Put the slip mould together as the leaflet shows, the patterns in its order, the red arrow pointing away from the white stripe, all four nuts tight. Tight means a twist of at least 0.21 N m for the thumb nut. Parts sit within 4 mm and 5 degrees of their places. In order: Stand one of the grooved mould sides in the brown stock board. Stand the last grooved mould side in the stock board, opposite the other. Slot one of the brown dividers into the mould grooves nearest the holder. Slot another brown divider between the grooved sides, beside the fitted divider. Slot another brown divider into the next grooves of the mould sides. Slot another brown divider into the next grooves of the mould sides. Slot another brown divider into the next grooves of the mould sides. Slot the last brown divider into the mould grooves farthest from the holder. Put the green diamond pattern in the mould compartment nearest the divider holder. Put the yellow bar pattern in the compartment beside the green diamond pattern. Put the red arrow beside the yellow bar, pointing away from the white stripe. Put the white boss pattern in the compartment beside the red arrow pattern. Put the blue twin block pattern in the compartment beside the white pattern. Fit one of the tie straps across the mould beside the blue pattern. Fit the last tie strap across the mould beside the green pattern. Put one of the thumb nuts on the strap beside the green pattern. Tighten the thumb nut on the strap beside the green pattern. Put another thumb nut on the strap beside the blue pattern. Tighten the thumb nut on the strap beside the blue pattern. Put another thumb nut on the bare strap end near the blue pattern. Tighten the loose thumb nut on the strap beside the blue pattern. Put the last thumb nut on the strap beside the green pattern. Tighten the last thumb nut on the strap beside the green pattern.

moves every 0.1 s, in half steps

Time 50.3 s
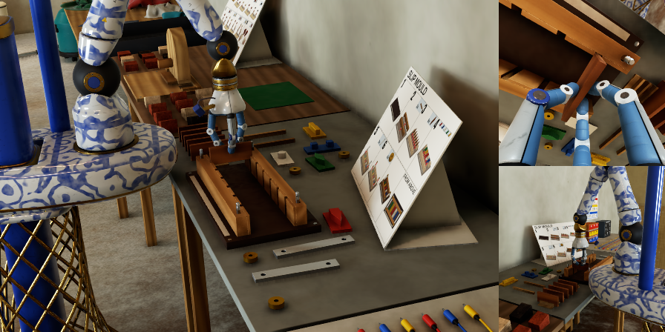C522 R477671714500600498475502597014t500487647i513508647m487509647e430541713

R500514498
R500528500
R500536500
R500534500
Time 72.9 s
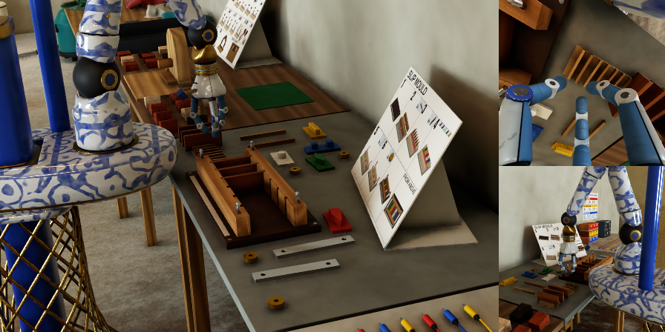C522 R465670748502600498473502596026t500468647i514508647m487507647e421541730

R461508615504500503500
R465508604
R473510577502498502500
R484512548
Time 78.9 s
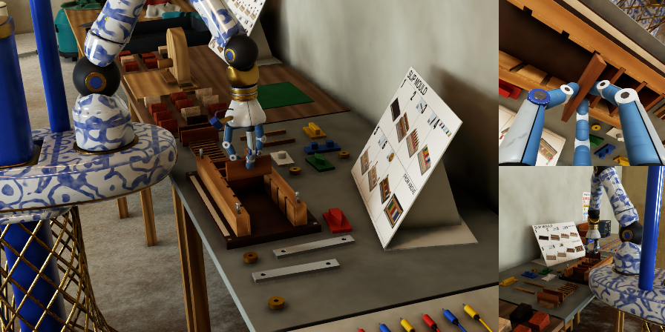C522 R489665673499600500472500596014t500487647i514508647m486509646e443547712

R500512502496502497500
R500524502496504497500
R500526502496504499500
R500522500498502500500
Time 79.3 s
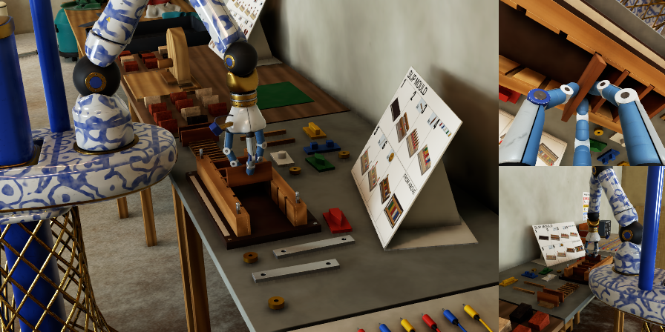C522 R489669673500600497474503596014t500487647i514508647m486509646e445549712

hold
R498504500
R500500500
hold
R500502500
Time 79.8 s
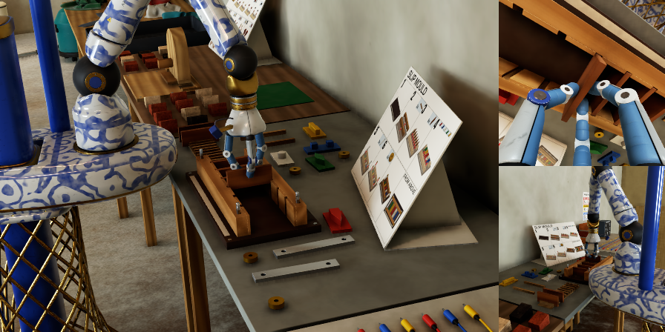C522 R489671673501600497474503596014t500487647i514508647m486509646e446549712

R500514500
R500528500
R500536500
R500534498
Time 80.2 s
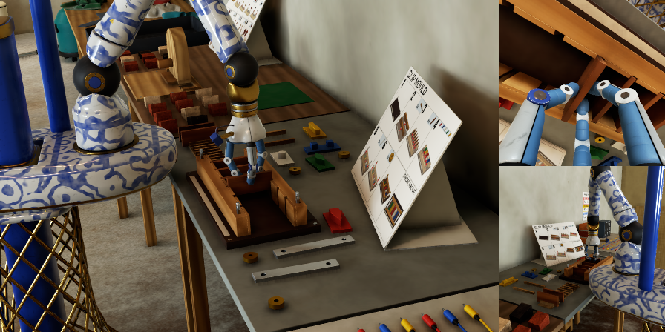C522 R489676673500600497474503596014t500487647i514508647m486509646e449551711

R500526500
R500520500e514510500
hold
R498504500
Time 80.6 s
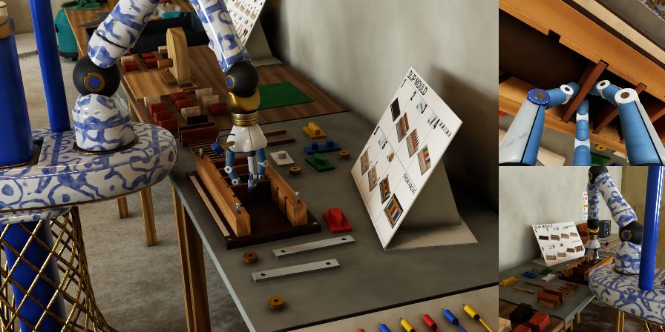C522 R489680673500600497474503596014t500487647i514508647m486509646e452554710

hold
hold
Rt500496499i500499500m500498501
hold
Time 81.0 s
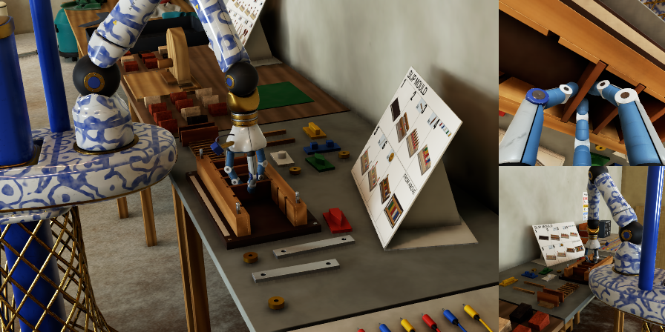C522 R489680673501600497474503596016t500485646i514508647m486509647e452554710

Rt500496499i499499499m501497500
Rt500495499i499498499m501496500
Rt500495499m501495499
Rt500494500i499497499m501495498
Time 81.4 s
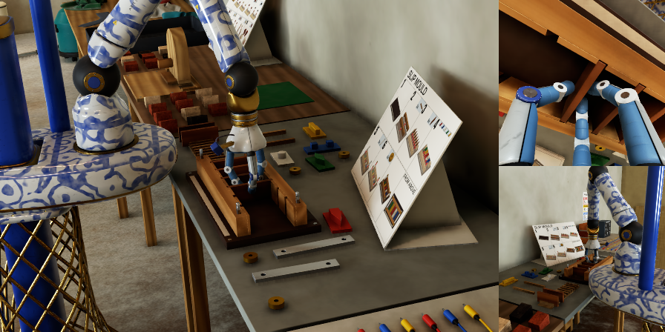C522 R489680673500600497474503596019t500479645i513508646m487508648e452554710

Rt500492501m500496498
hold
hold
hold
hold
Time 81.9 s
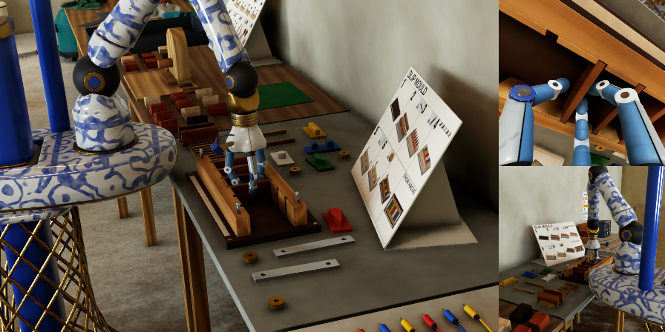C522 R489681673500600497474503596023t500472646i513507646m486507647e452554710

R502474498
R499450506
R489432531
R480432561t500495500i500501500m501502500
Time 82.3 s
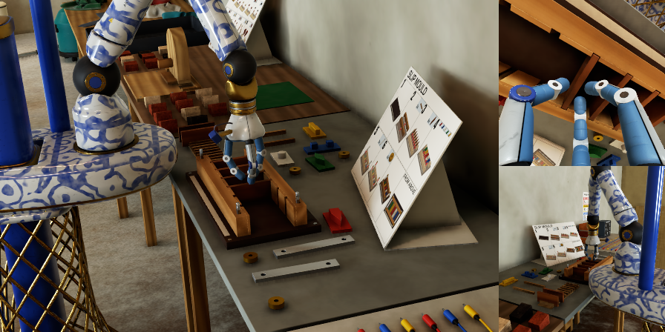C522 R488672676501600497474503597022t500472646i513506646m486504646e445549713

R470456592i501502501
R463486613502500502500t500497500
R460504621e449482536
R460508621e454486535
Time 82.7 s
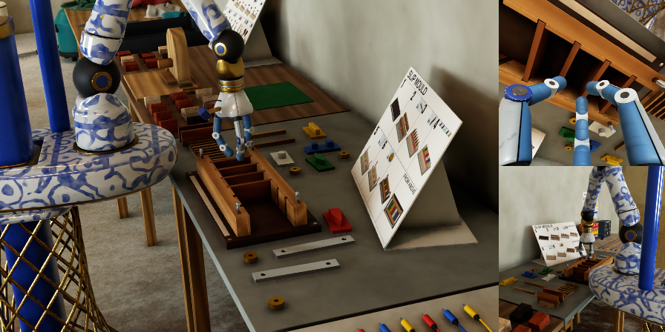C522 R481667697501600497474503597026t500468646i513507647m487507646e432542720

R459508623502498500500e459488530
R459508623e461490526
R459508623
R457508623
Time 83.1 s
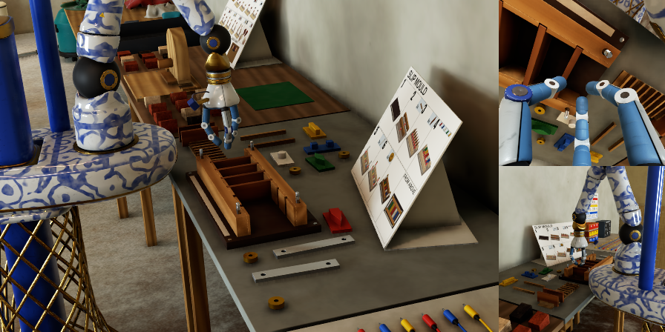C522 R473669723501600497473503596026t500468646i513507647m487508646e423541727

R460506621
R460506621504498503500
R459508623
R459508623e482510550
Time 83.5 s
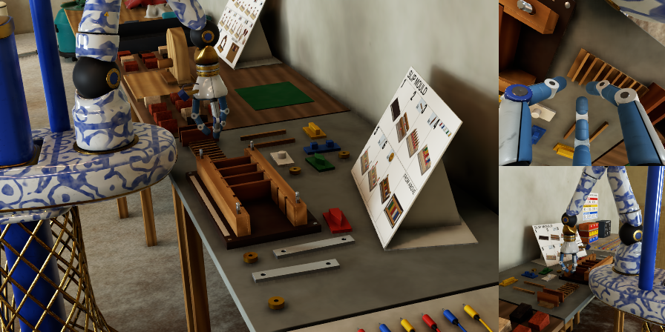C522 R464670749500600498473502596026t500468646i513507647m487508646e419541734

R459508623e479514553
R460508621e481516554
R463508613e484518550
R467506602e484518546
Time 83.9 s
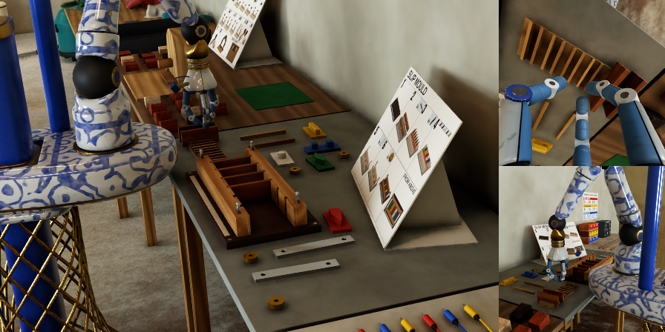C522 R456672774500600498472502596026t500468646i513507647m487508646e415545746

R476508573504500501500e490516537
R486510546
R494508521
hold
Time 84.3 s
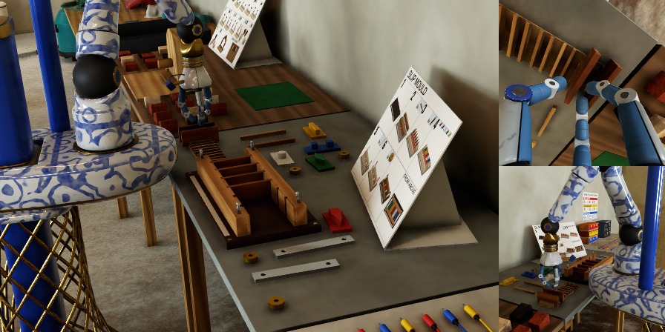C522 R452674785500600499473501596026t500468646i513507647m487508646e413548752

hold
hold
R500514502
R498528502502498500500
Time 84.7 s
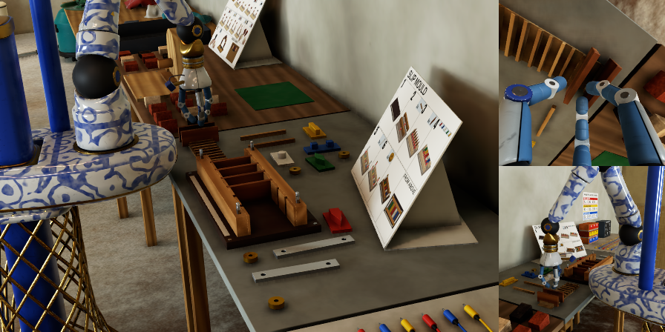C522 R452675785500600500472500596026t500468646i513507647m487508646e414548753

R500536500
R500536498
R500530498
R500520498
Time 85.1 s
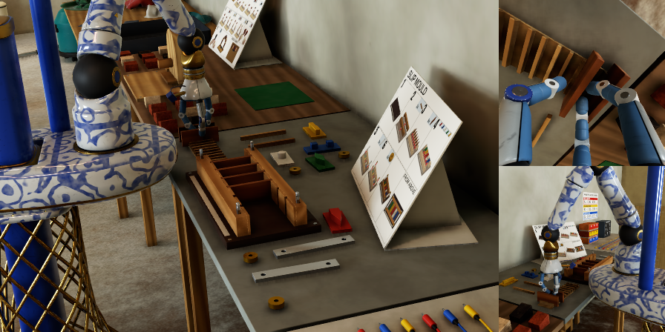C522 R452682785500600500471500596026t500468646i513507647m487508646e418551757

R501508496
hold
hold
R500500500
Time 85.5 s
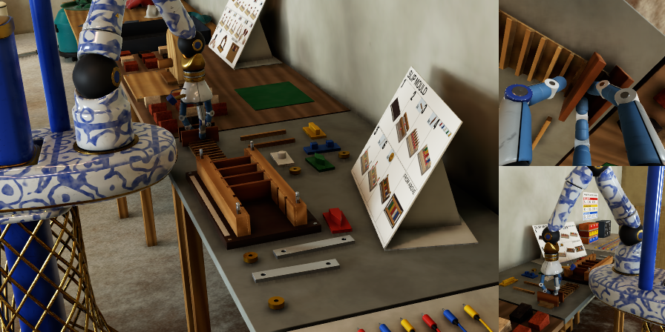C522 R452684785500600500472500596026t500468646i513507647m487508646e418552758

Rt500506501
Rt500505501
Rt500507500
Rt500509499
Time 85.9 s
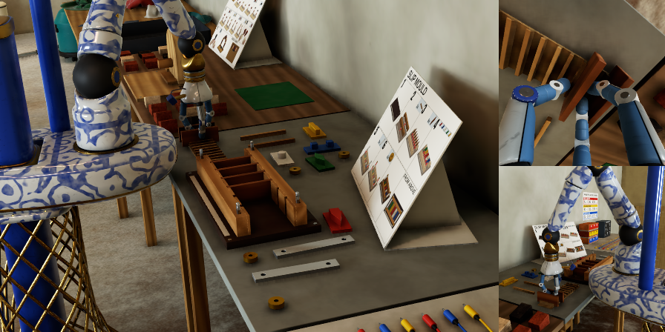C522 R452684785500600500472500596022t500473647i513507647m487508646e418552758

Rt500509499
Rt500509498
Rt500509498
Rt500509497
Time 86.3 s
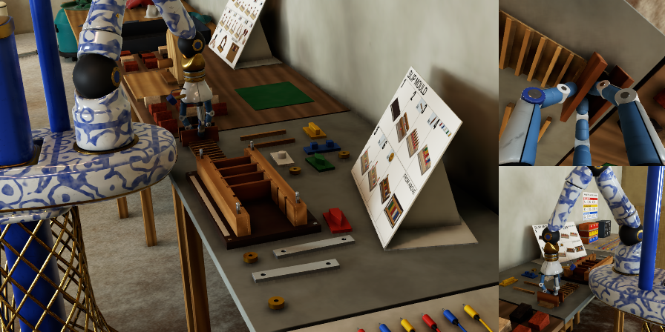C522 R452684785500600500472500596015t500485645i514508647m487508646e418552758

Rt500508498m499500501
Rt500508498m498498501
Rt500508498i499497499m498496500
Rt500509497i499494498m499494499
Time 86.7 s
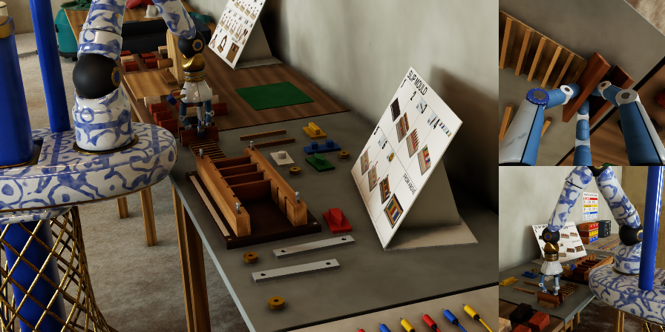C522 R452684785500600500472500596015t500488646i514510647m486510647e418552758

Ri499492498m500492499
R500496500i498491498m501492498
R501480496
R504460487
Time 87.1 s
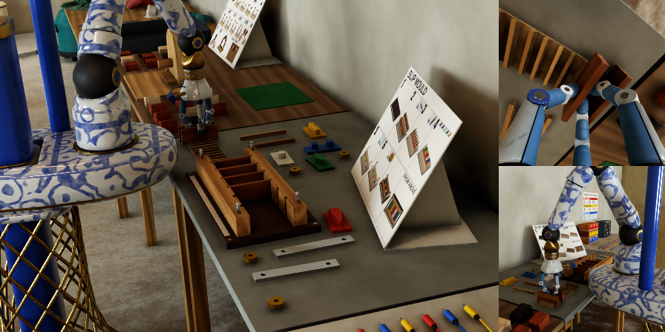C522 R452681784500600500471500596014t500487647i513509647m486509647e418551756

R513456456
R525462423
R533464398
R535464388
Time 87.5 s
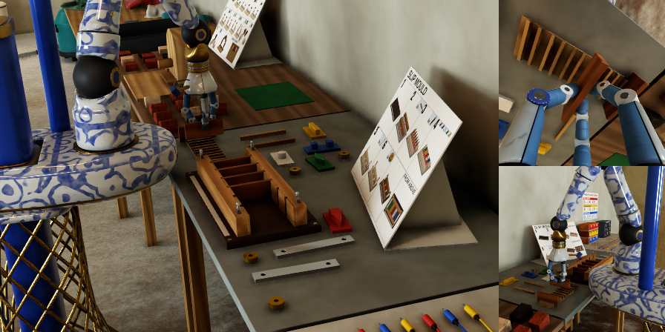C522 R458672767500600501472499596014t500487647i513509647m486509647e418544744

R535464384
R535464384
R535464384
R536466382
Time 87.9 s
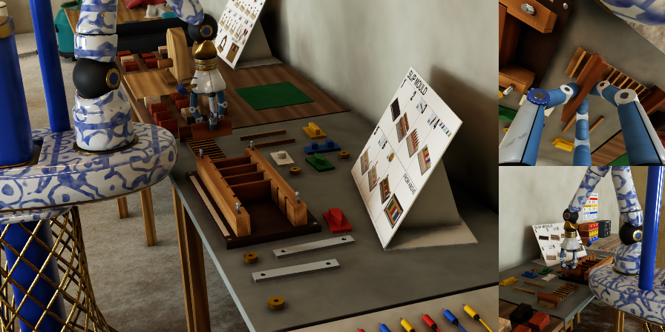C522 R465665743500600501472499596014t500487647i513509647m486509647e417539727

R538468383
R540472383498500500500
R540484381e512500486
R542494379e530506503
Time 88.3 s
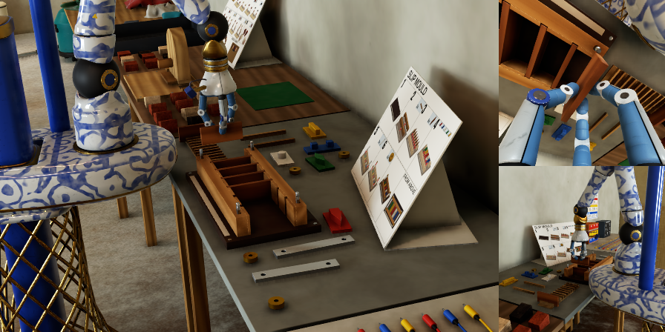C522 R473660718500600502471498596014t500487647i513508647m486508647e417538719

R542504379
R543510377
R543512377
R545512378
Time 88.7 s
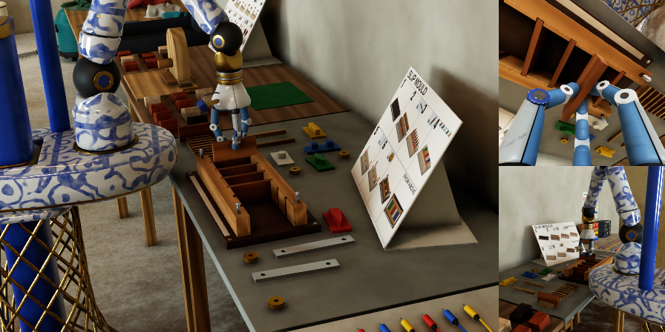C522 R482662693500600501471499596014t500487647i513508647m486508647e429541719

R542512379
R542512379e578536472
R539512389e570538467
R535510400e559536463
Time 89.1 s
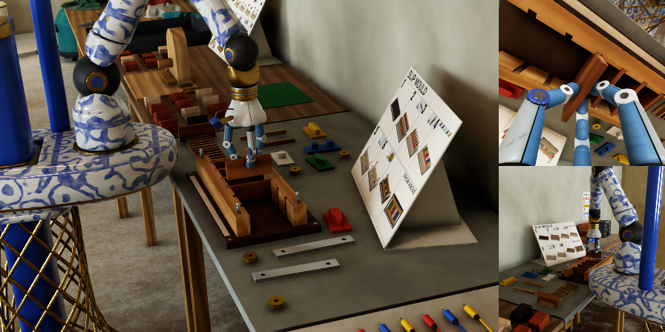C522 R490664669499600501471499596014t500487647i513508647m486508647e445548713

R527508423
R517504448
R508502477
R503500492
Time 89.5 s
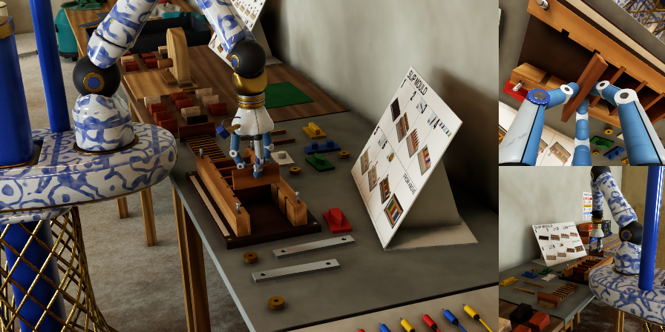C522 R493665659500600501471499596014t500487647i513508647m486508647e451553708

hold
hold
R502512500
R502522502502500502500
R502526502
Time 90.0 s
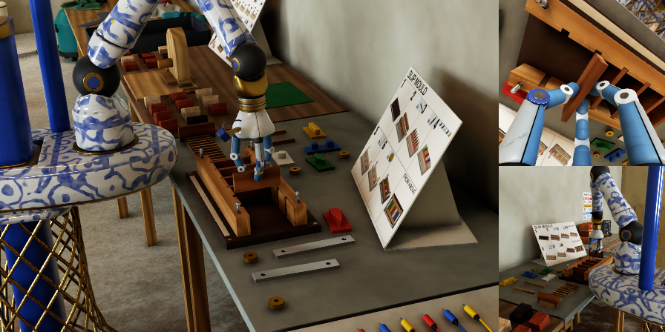C522 R493668659499600501471499596014t500487647i513508647m486508647e453554707

R502522500
R500514500
hold
hold
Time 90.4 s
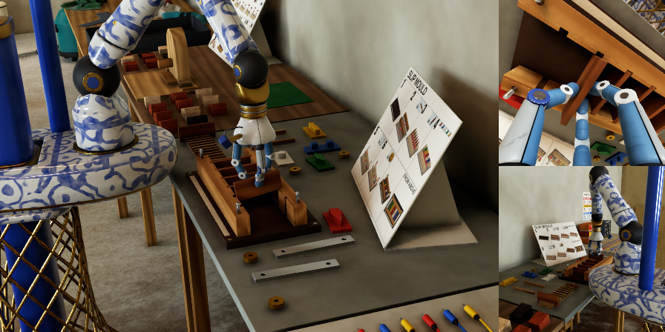C522 R494671660499600501471499596014t500487647i513508647m487508647e454555706

hold
R500482500
R500464500
R500458500
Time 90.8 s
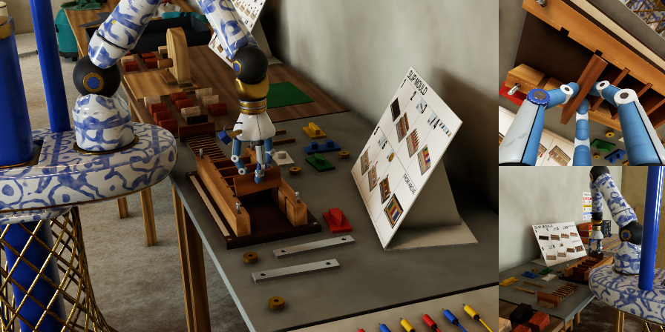C522 R494667660499600501472499596014t500487647i513508647m486508647e452554707

R500466500
R500480500
R500492500
hold
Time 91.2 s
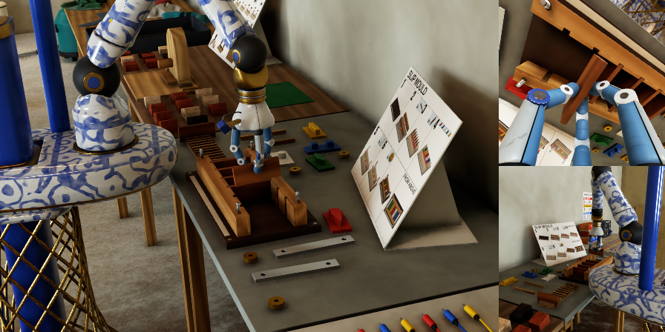C522 R493663660499600501471499596014t500487647i513508647m486508647e450552708

hold
R500514500499500506500
R498526500496500510500
R500530500496502510500
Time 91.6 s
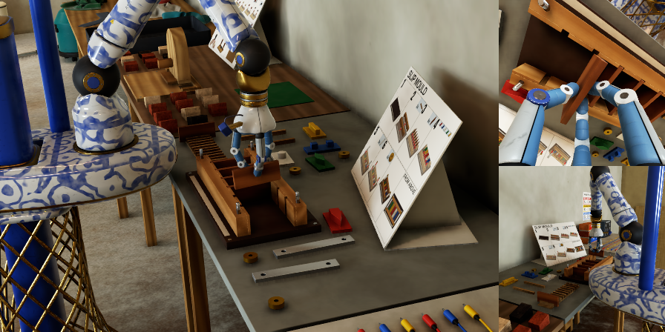C522 R493664660496600501471498596014t500487647i513508647m486508647e452554708

R498526500497502506500
R498524500499500504500
R500520500
hold
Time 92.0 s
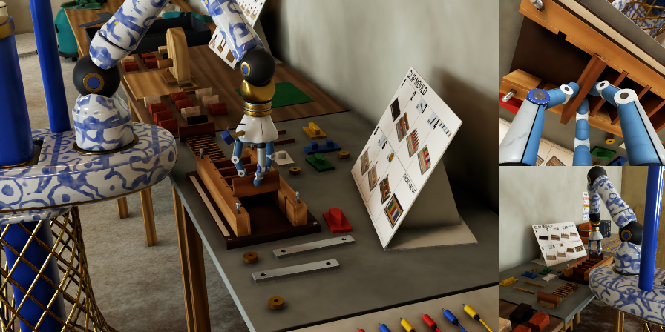C522 R493671660492600499472498596014t500487647i513508647m486508647e456557708

R500502500
hold
hold
R500514500
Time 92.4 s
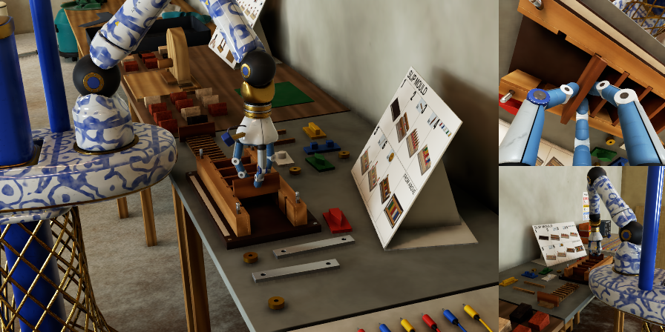C522 R493671660492600499472499596014t500487647i513508647m487508647e456557708

R500530500
R500538500
R498534502
R498526500
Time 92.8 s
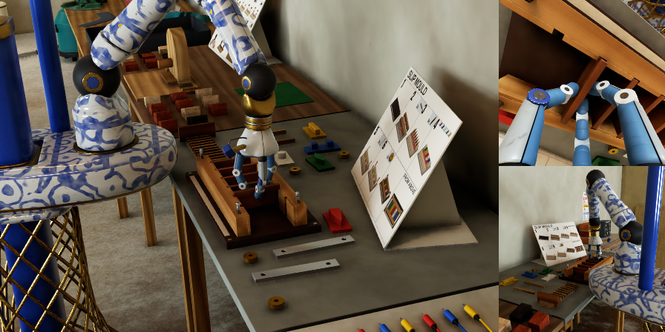C522 R493679660492600499472498596014t500487647i513508647m486508647e460560706

R500520500
R500512500
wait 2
R500500500
Rt500496499i501499499m500499499
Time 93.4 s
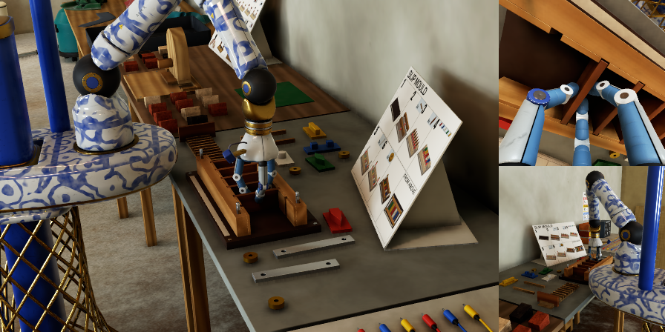C522 R493681660492600499472499596014t500487647i513508647m486508647e461561705

hold
Rt500496499i501498499m501498499
Rt500495499
Rt500495499i501497499m501497499
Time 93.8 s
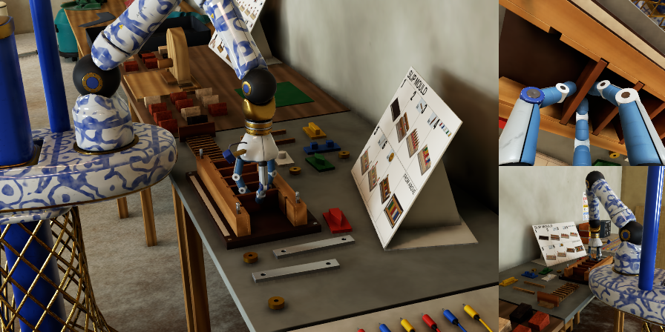C522 R493681660492600499472498596017t500482646i514508646m487508646e461561705

Rt500493501i501497500m501497500
Rt500491502
hold
hold
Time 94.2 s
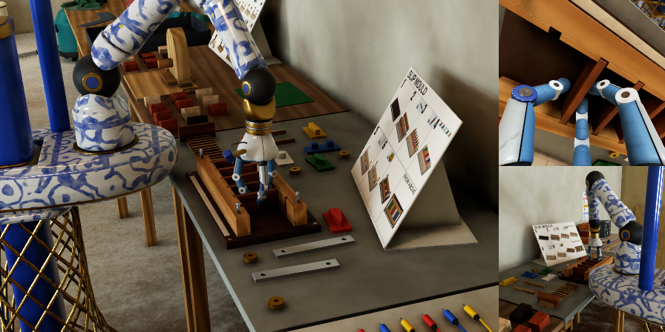C522 R493681660492600499472498596023t500472647i514507646m487507647e461561705

hold
R498478500
R497452506
R491432529e458460534
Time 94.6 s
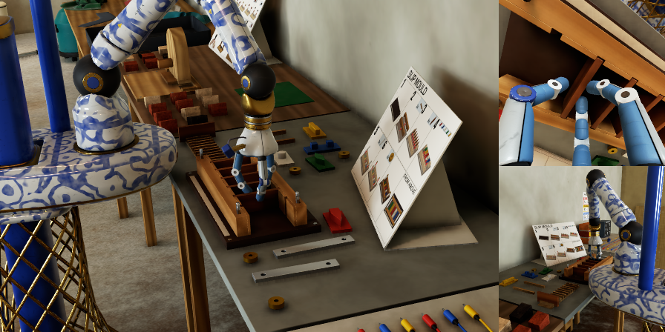C522 R493678660492600499472498596024t500471647i515507647m487507647e458559707

R482432558t500498500i499502500m500501500e443452547
R471454590500500498500t500497500e437452550
R464482610i499502500m499502500
R462500619
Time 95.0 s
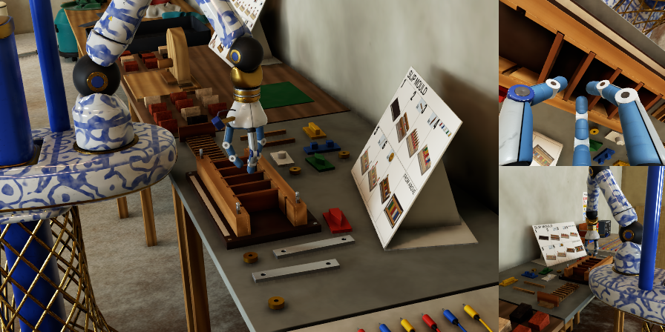C522 R487666677494600499472499596026t500468647i514508646m487507647e445549717

R462506621502500500500
R460506621
R460504619502500498500
R460504619e446484532
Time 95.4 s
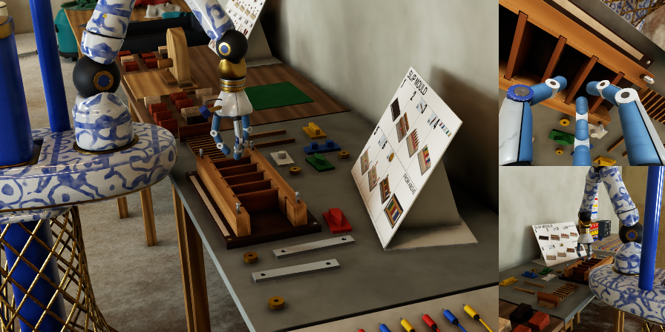C522 R479668702495600499472499596026t500468647i514508646m487508647e433543724

R460506619
R460506619500500500500
R462504619500500498500
R462504619502500498500
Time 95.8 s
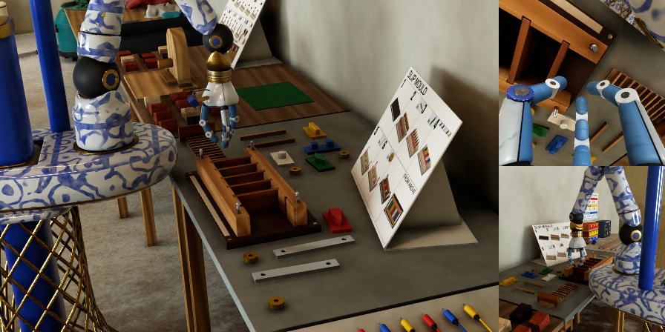C522 R471669728497600498472500596026t500468647i514508646m486508647e424541730

R462506619
R462506619502500498500
R462504619e475506540
R460504621e474510546
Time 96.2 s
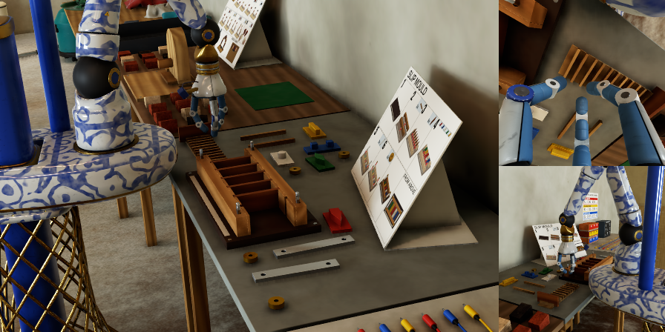C522 R463670753498600499472501596026t500468647i514508646m486508647e418542737

R462504621502498498500e476514549
R462506621e477516551
R462504619504500499500e479518553
R465504612e480520549
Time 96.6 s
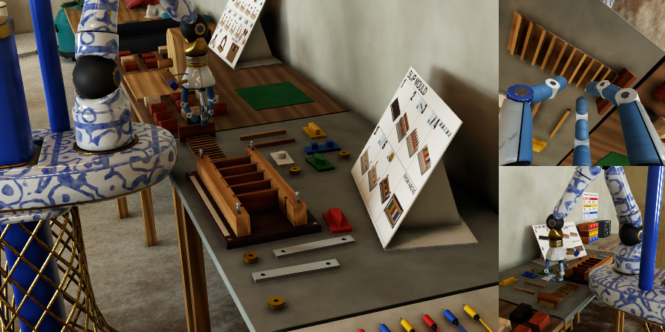C522 R454671778499600499472501596026t500468647i514508646m486508647e413546748

R469506598502500498500
R478508571
R487510544
R494508521
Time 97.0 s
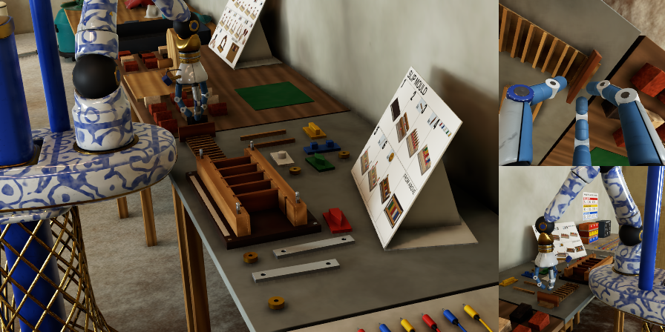C522 R450672793500600499472501596026t500468647i514508646m486508647e410550756

hold
hold
hold
hold
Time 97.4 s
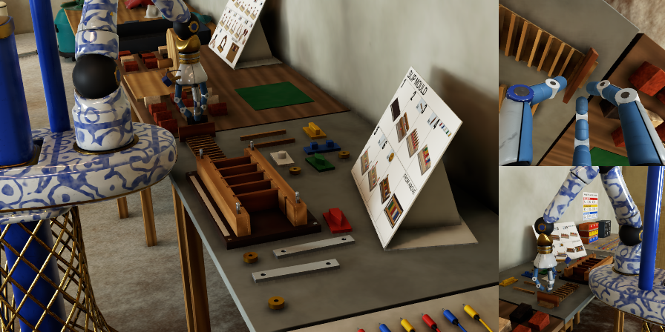C522 R449673795500600500472500596026t500468647i514508646m486508647e410550757

R499502496e509498495
R497506493498500502500e524498492
R497508493495500503500e537498486
Re546496479
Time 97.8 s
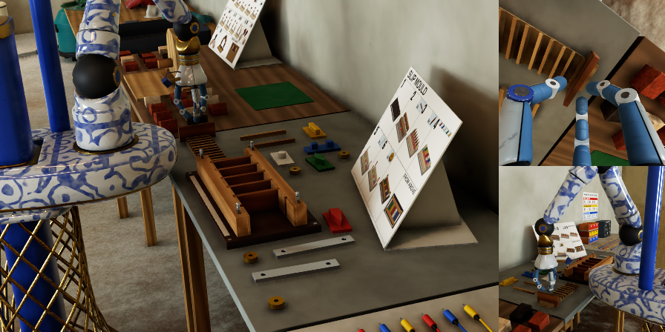C522 R449674794499600498472501596026t500468647i514508646m486508647e414550755

R500498500500500500500e545494473
R501494504502500498500e539494472
R503494507502500498500e528496478
R503494505502500498500e516498487
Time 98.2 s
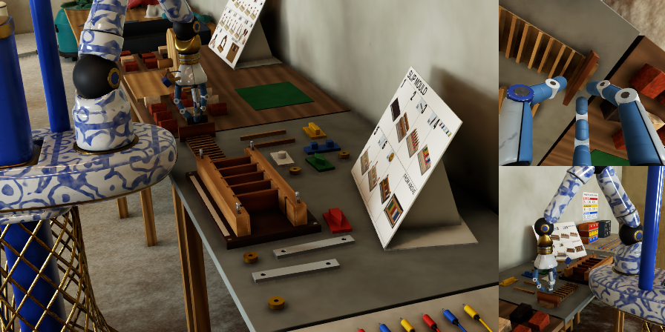C522 R449674794500600499472501596026t500468647i514508646m486508647e422549750

Re505498495
hold
R500500500
hold
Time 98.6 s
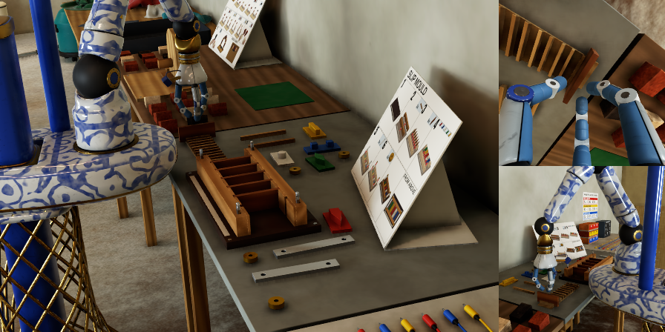C522 R449673795500600500472500596026t500468647i514508646m486508647e423548749

R500506500
R502520500
R502532502
R502538502502500500500
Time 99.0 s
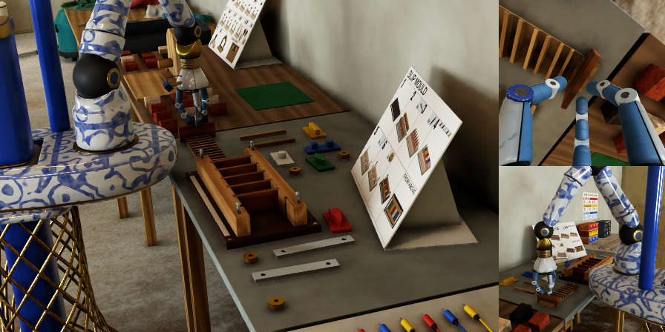C522 R449678795500600499472500596026t500468647i514508646m486508647e424550752

R500538500
R501530496
R501516496
R501506496
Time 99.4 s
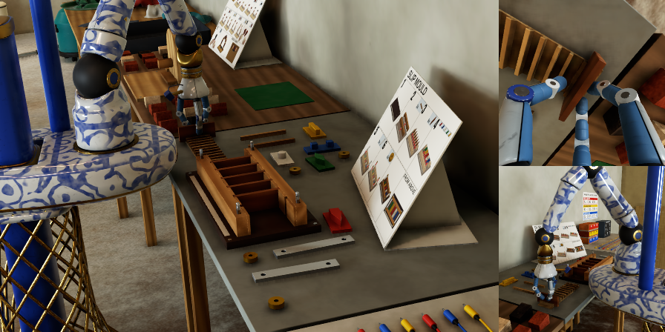C522 R450684794500600500472500596026t500468647i514508646m486508647e427553755

hold
R500500500
hold
Rt500504502
